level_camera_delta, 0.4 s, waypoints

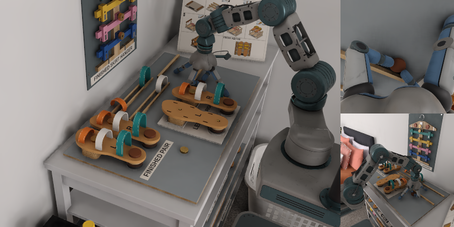R 176 873 1402, 0 100 0, -62 0 -78, 29, tips 0 -23 128, 126 0 137, 0 25 127, -124 0 138. Base. Camera 876, 4 59 81, 100 -6 0

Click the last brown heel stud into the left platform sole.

R501479500500500500485t500502499i488500510m500497498r511500509 B500500500
